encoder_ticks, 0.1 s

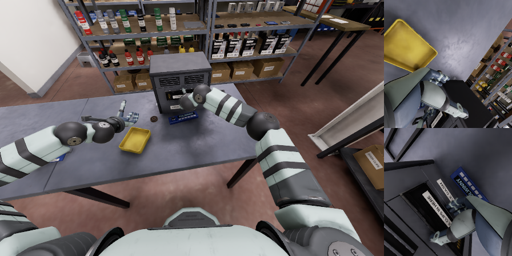R joints 86 9 100 69 53 40 118, 695 24 130, 97 24 -2, -2 0 -100, 66, tips 12 0 105, 18 79 106, 4 79 105, -11 79 102. L joints 99 72 79 125 36 38 118, 572 274 160, 98 -11 14, -14 3 99, 75, tips 12 5 105, 17 -81 107, 3 -84 105, -10 -84 103. Torso joints 695. Base. Camera 130 -1 571, 61 -2 -79, -4 -100 0
3024,2147,3185,2837,2647,2507,3386,66,12,0,105,18,79,106,4,79,105,-11,79,102,3177,2865,2950,3467,2455,2481,3394,75,12,5,105,17,-81,107,3,-84,105,-10,-84,103,695,0,0,2048

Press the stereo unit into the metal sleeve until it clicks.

3024,2149,3185,2838,2647,2507,3386,65,13,1,104,18,78,105,4,78,105,-11,79,102,3177,2865,2950,3467,2454,2481,3393,75,12,5,105,18,-84,105,3,-83,105,-10,-84,103,695,0,0,2048
